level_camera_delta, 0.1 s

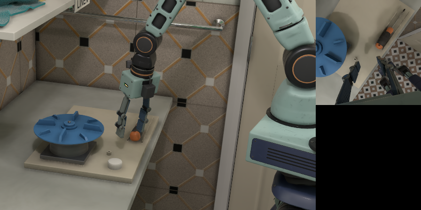R -34 652 1396, -12 98 14, 77 0 64, 62. Base. Camera 752, 3 38 92, 100 -7 0

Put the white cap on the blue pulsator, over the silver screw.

R492496458503464503500 B500500500
